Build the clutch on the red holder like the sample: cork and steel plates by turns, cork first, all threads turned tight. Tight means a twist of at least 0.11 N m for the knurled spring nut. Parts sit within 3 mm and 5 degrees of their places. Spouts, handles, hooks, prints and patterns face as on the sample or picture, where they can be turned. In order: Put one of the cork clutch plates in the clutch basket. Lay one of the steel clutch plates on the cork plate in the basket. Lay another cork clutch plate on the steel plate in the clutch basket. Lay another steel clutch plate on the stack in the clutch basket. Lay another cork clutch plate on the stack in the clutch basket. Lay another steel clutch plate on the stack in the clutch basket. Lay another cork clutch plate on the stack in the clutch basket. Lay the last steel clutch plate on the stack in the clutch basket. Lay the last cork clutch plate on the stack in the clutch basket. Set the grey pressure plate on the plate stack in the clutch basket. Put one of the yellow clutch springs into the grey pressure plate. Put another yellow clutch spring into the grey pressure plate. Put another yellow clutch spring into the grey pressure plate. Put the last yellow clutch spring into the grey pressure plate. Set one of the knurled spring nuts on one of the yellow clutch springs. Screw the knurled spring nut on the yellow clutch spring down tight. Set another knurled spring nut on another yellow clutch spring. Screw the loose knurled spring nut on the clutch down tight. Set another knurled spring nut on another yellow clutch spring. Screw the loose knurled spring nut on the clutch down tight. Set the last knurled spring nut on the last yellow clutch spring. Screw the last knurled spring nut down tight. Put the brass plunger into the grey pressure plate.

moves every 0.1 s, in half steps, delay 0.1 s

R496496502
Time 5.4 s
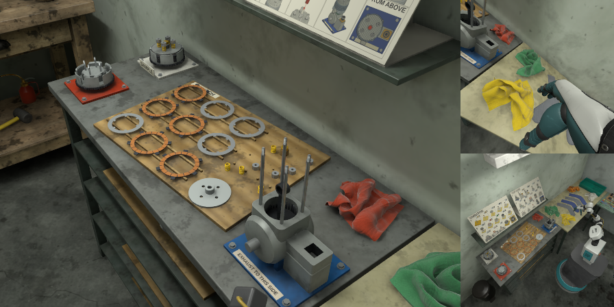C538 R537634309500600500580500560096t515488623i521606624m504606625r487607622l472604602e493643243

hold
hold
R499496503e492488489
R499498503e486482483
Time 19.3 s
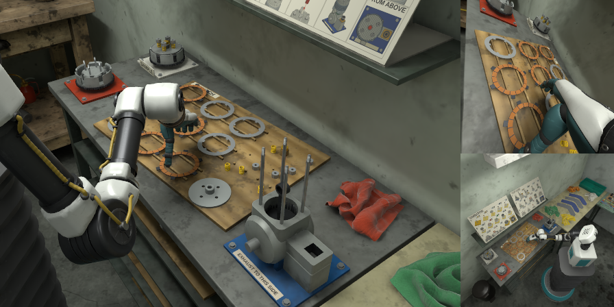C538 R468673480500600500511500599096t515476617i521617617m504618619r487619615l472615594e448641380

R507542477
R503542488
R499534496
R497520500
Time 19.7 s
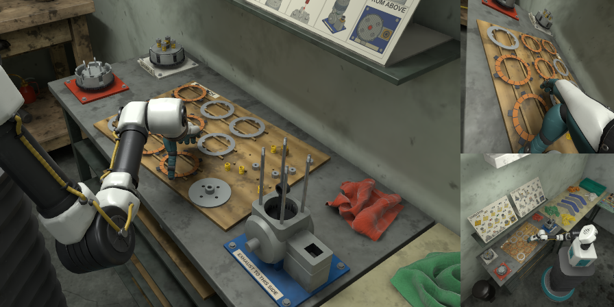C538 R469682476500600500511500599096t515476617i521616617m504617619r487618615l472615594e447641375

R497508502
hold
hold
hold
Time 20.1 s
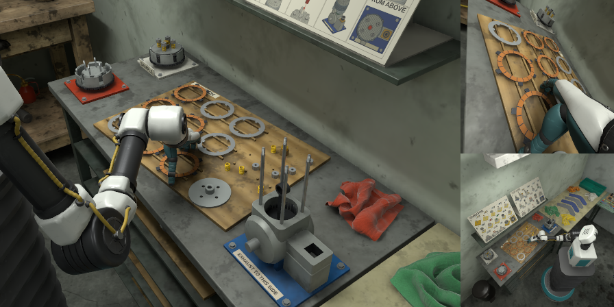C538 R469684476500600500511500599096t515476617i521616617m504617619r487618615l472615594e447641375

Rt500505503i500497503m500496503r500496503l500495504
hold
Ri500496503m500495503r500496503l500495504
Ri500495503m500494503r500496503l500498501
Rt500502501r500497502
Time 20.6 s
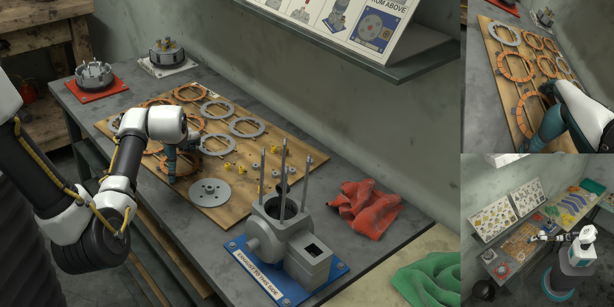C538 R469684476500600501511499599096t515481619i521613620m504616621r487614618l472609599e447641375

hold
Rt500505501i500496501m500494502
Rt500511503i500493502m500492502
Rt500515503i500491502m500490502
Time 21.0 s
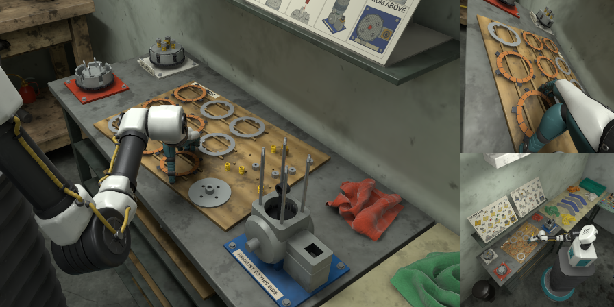C538 R469683477500600501511499599096t515483620i521609623m504615622r488611620l473605601e447641375

Rt500513503i500491503r500493502l499497502
Rt500512503i500493503m500489503
hold
Rt500510502i500494502
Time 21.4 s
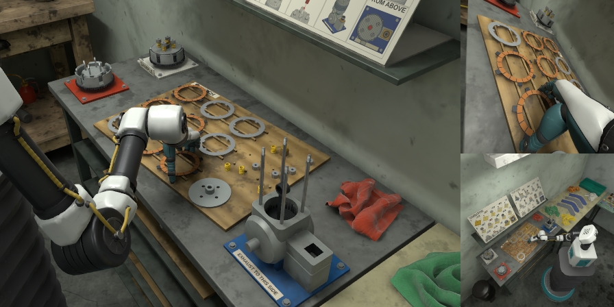C538 R469683476500600501511499599096t515487621i521605624m504614622r488604622l472602603e447641375

R497500500t499506501i500497501m501492502r500499500
R497492500t499503500i500499500m501493501
R497480500t499500499i500499500m501493501
R498464501t499498499i499500500m500494501
R498458501t499497499i500502499
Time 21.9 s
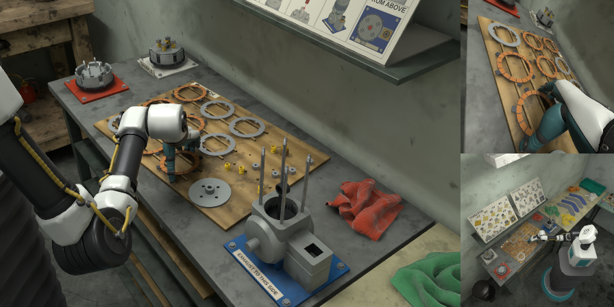C538 R469682476500600500511500599096t515486621i521605624m504614622r488604622l472602603e448641375

R498462501t499503501i500499501
R496474501t499510503i500496502m500495502
Rt499513503i500494502
R498494501t499510503m501493502r500499500
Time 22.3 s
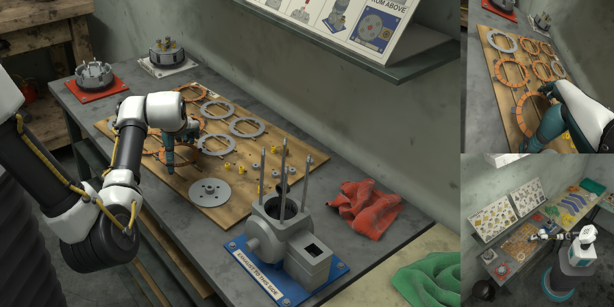C538 R469675476500600500511500599096t515485621i521605625m504613623r488604622l472602603e451639375

Rt499505502i500497501r500498500l500499501
Rt499502501i500498501m501492502
Ri501506498m500490502r499510497
Ri502504499m499490502r498510497
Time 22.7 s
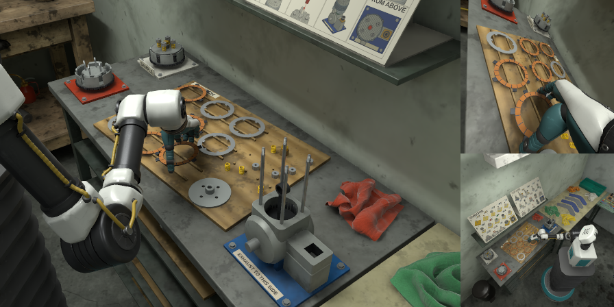C538 R469675476500600500511500599096t515484621i521602625m504612623r488602621l472601604e451639375

Ri503504499r498510497
Ri502504499r499509496
Ri501504498m501490502r499509496
Rt498504500i500504498r499509496
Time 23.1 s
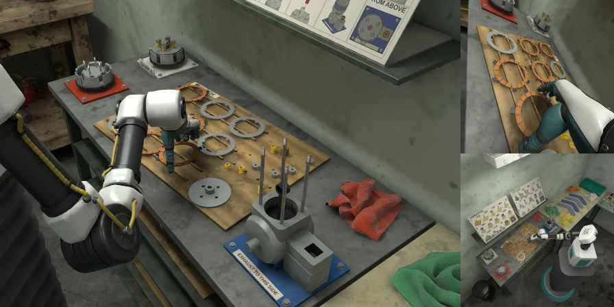C538 R469675476500600500511500599096t515484621i524607624m503612623r486614618l472601604e451639375

Ri500507497r499509495
Ri500509496r499507496
hold
hold
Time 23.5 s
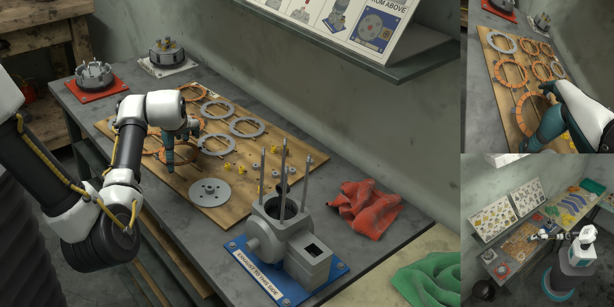C538 R469675476500600500511500599096t515484621i524617619m503612623r485626612l472601604e451639375

Ri500506497r500503499
Rr500503499
Rt500507502i500505497m500493501r500503499
Rt500508503i501505497r500504498
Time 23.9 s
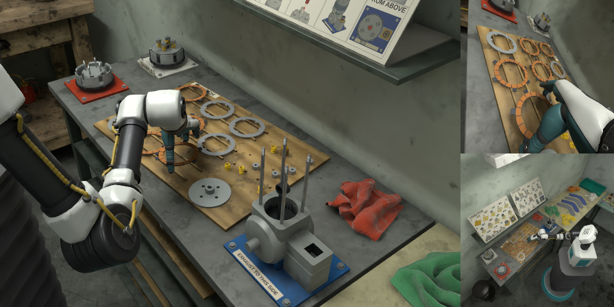C538 R469675476500600500511500599096t514482619i524621617m503610624r484629610l472601604e451639375

Ri501505497r500504498
Ri501505496
R500494503
R502482516499494498500
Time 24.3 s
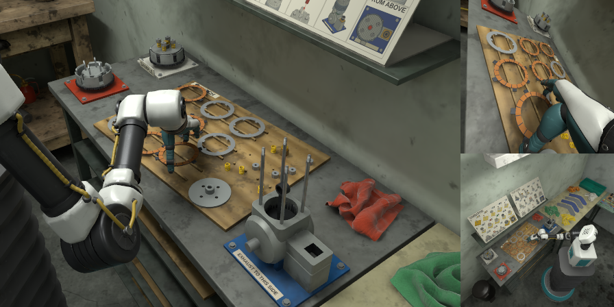C538 R469675476500600500511500599096t515483620i525626613m503611624r484634608l472601604e451639375

R507464535499490498500
R512444554500484500500
R516434569500480500500
R519442582500474500500
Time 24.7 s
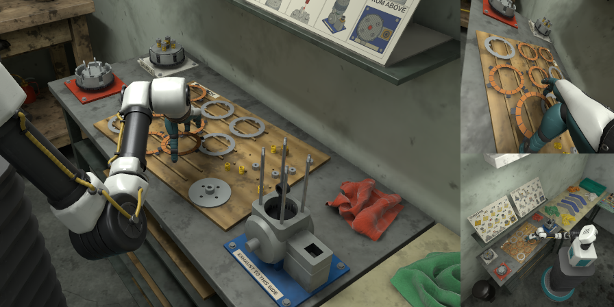C538 R471669482500600500505500600096t515483620i525629611m503611624r484634608l472601604e453638383

R521458588501472502500
R519478579504476505500
R515490564506480508500
R511496543505486506500
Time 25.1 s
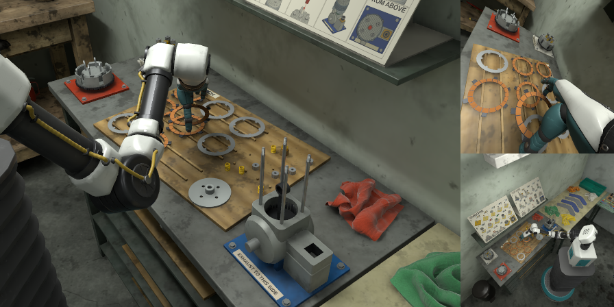C538 R476660500498600500486500599096t515483620i525629611m503611624r484634608l472601604e456633404

R508494527505492503500
R501494512
hold
hold
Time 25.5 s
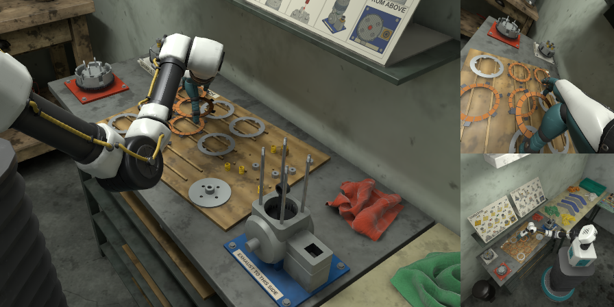C538 R478660507495600503479496598096t515483620i525629611m503611624r484634608l472601604e456630411

hold
hold
hold
R498498497
hold
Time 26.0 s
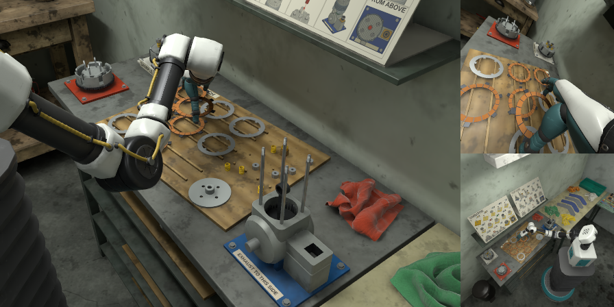C538 R477660507495600503479496598096t515483620i525629611m503611624r484634608l472601604e456630411

hold
hold
B502501504
B508502514
B516505529
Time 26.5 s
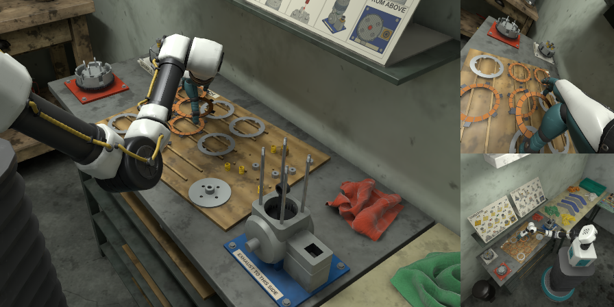C538 R477660507495600503479496598096t515483620i525629611m503611624r484634608l472601604e456631411

B524508544
B530511557
B535513567
B538514573
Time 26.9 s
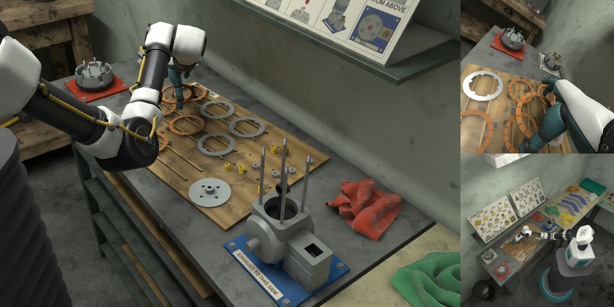C538 R461660527494600503468496595096t515483620i525629611m503611624r484634608l472601604e451631431

R498496496 B540515576
B539515574
B536514568
B531511560
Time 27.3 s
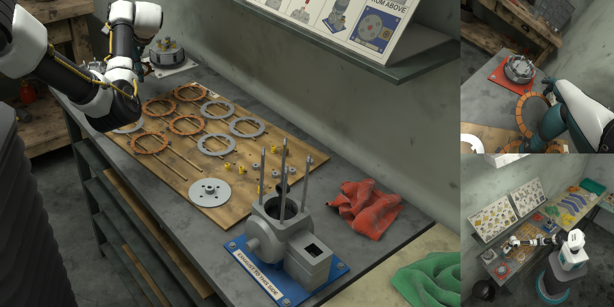C538 R426661561494600501449496586096t515483620i525629611m503611624r484634608l472601604e437631463

B524509547
R502494493500500502500 B517506533
B510503518
hold
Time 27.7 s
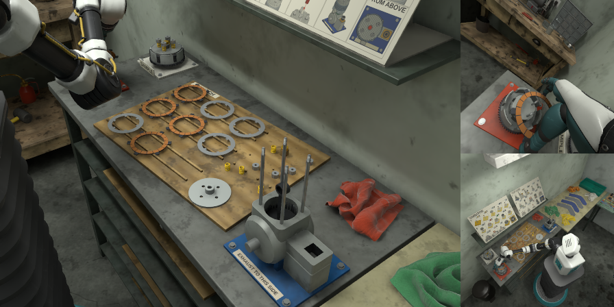C538 R396660580494600500436496577096t515483620i525629611m503611624r484634608l472601604e423630485

hold
hold
hold
hold
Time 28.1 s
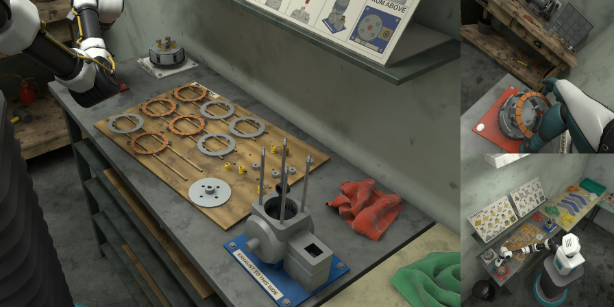C538 R397660580493600500436496577096t515483620i525629611m503611624r484634608l472601604e423630485

R480506502500496498500
R469518500502494498500
R475534496
R491546496
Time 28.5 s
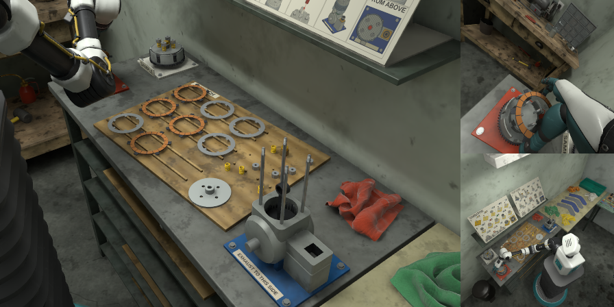C538 R393662580494600500434496575096t515483620i525629611m503611624r484634608l472601604e419631486

R499540496
R500528498
R500516498
R498512498
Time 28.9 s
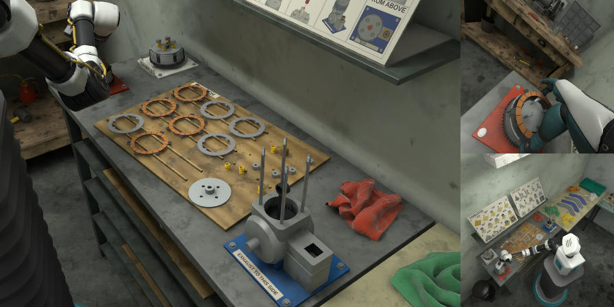C538 R392671580494600500434496575096t515483620i525629611m503611624r484634608l472601604e417633484

R498514498
R498518498
R498522498i501509493
R498522498m500496500
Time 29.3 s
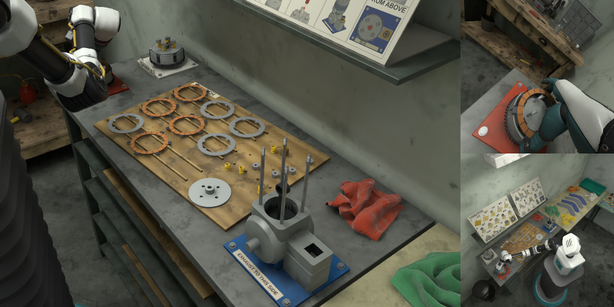C538 R392674580494600500434496575096t514484620i525629611m503606624r484634608l472601604e416633484

R498520498m500495500
R498516498m500494501
R498510500i500502498m500495501
Rt498509503m500496501
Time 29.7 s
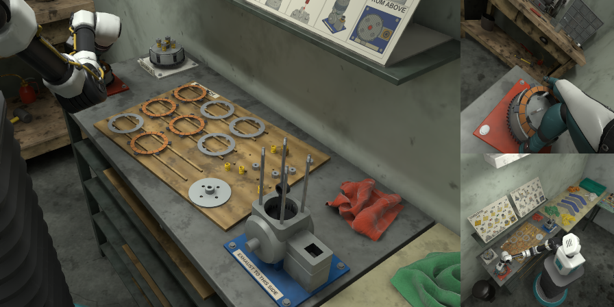C538 R392678580494600501434496575096t515482620i526636605m503604624r484634608l472601604e415634484

hold
hold
R498500500
R498496500
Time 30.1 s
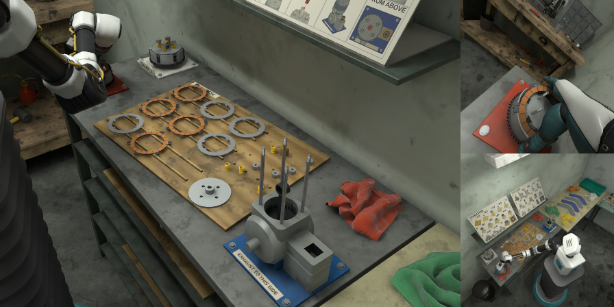C538 R392678580494600502434495575096t516481619i526637604m503604624r484634608l472601604e415634484

R498496500
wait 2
Rt499504502m500498501
Rt500499500i500501500m500499500
Rt499498499i500502498m500502500r500502498l500502498
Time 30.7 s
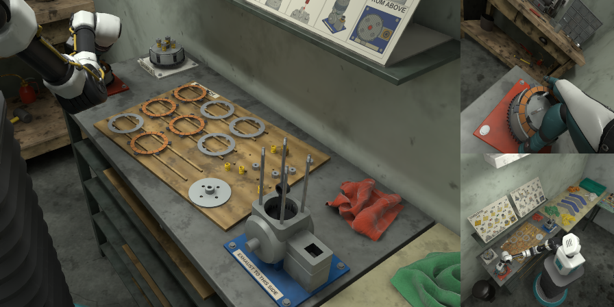C538 R392678580494600501434495575096t516481619i526637604m503604624r484634608l472601604e415634483

Rt499498499i500502498m500503500r500503497l500503498
Rt499499499i500502498
Rt498499499m500502500r500501499l500503498
Rt497499499i499496504m500504499r501497502l500506496
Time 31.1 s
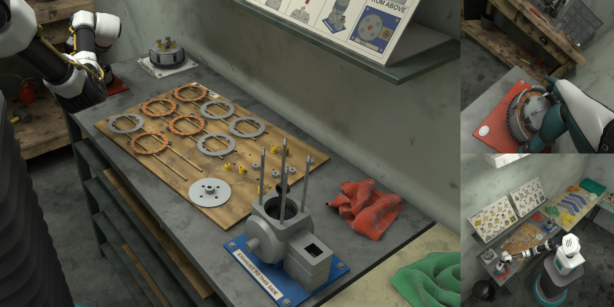C538 R392678580494600501434496575096t517478618i526639602m504607624r484637605l472604602e415634484

Rt495499499
Rt497500499m500503499
hold
Rt498501499
hold
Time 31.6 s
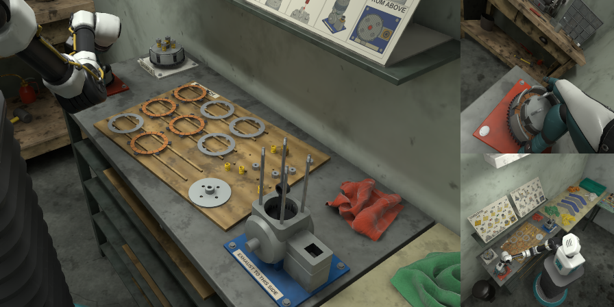C538 R392678580494600501434496575096t516476616i525635606m503611623r485634608l472609598e415634484

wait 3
Rt499502501
hold
R498490498t500503502
R498478498t500504502
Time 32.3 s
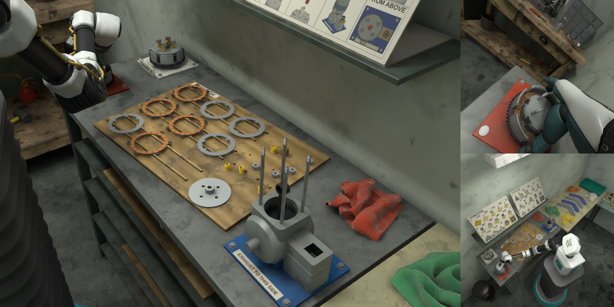C538 R392678580494600501434496575096t515478616i525635606m503611623r485634608l472609598e415634484

R498460498t500504502
R500442498
R500434498t500499501i498492506m500505497r501492505l500502499
R500432498t494500501i497488509r502489506
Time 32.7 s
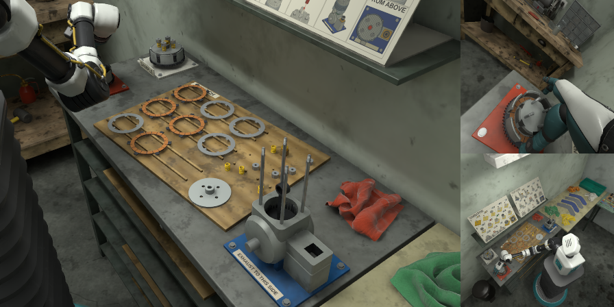C538 R392669580495600501434496575096t515481618i525635607m503611623r485634608l472609598e417633484

R497444496t499499500i497488508m500503497r502488506l500502499
R497460496t499499499i498493503m501501499r501490504l500501499
R498478498i499494502r501493503
R498488498
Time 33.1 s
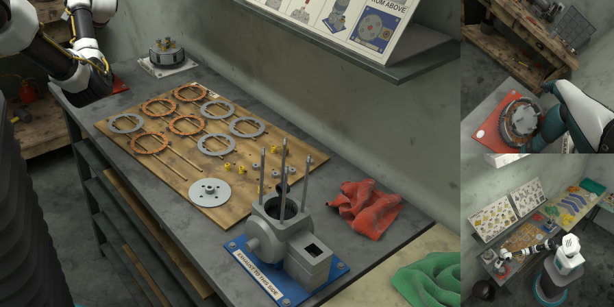C538 R392660580494600501434496575096t513480618i521617619m504615620r487619615l472611597e419631486

Ri500499500r500498501
Rt502499500i500502498m500499500
Ri500503497
Ri500503497 B500500497
